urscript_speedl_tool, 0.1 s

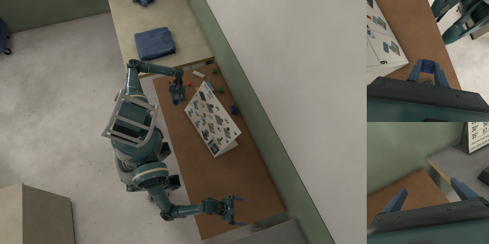R 291 1315 101, 88 48 -7, -7 -1 -100, 110. L -75 1411 841, -12 81 -57, -98 0 21, 30. Base. Camera 1503, -1 90 43, 100 2 0

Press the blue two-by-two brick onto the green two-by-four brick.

speedl(in_tool([0.000, 0.000, 0.000, 0.00, 0.00, 0.00]), a=5) # right
rq_move(0) # right
speedl(in_tool([-0.200, 0.040, -0.125, 0.35, -0.03, -0.49]), a=5) # left
rq_move(254) # left
set_base([0.000, 0.000, 0.00])
